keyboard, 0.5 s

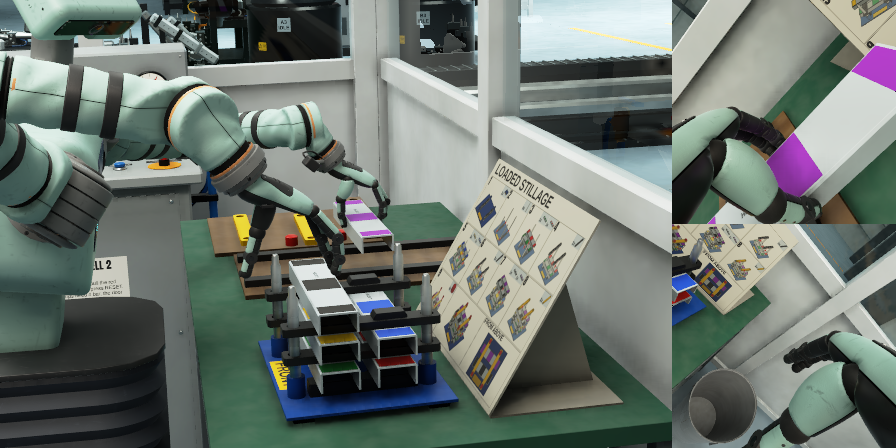R -64 369 1202, -1 100 0, 99 1 17, 81, tips 13 -10 103, 18 89 104, 3 90 105. L 29 511 1938, 1 100 1, -98 1 -18, 51, tips 13 -8 105, 17 -71 105, 3 -71 105. Base. Camera 648, -1 26 97, 100 3 0

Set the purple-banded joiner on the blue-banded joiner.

L> a20 r26 s110 x15
